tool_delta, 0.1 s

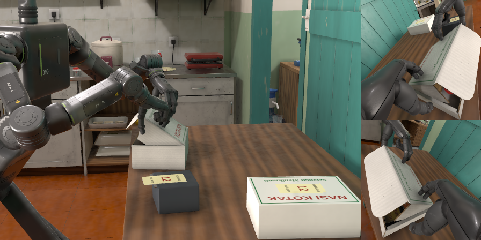R -96 396 1530, -4 96 26, 76 -14 64, 66, tips 14 7 124, 24 89 125, 6 87 125, -10 40 61, -21 40 55. L -74 403 1754, -9 96 -26, -68 13 72, 66, tips 16 -7 125, 24 -89 125, 6 -87 125, -10 -40 66, -21 -39 60. Base. Camera 543, 0 24 97, 100 1 0

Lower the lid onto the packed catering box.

R526475468496485490499t500500500i500499500m500500500r500500501l500500501 L499501499495495505499t500500500i499505500m500500500r499500500l501500500 B500500500
